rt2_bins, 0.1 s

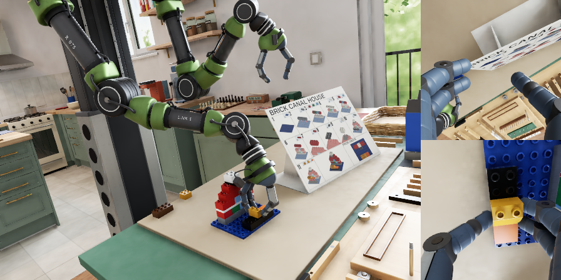R 546 10 55, -8 0 -100, -99 8 8, 26, tips 0 -4 144, 12 38 147, -12 38 147. L 439 320 376, 0 0 -100, 69 72 0, 46, tips 0 32 146, 12 -30 146, -12 -31 147. Base. Camera 1008 -573 467, -70 67 -25, 71 68 -17

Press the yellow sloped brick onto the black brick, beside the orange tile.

0 128 128 127 128 128 128 233 128 128 128 128 128 128 128 128 128 128 128 128 128 128 128 163 128 128 128 128 128 128 128 128 128 128 128 128
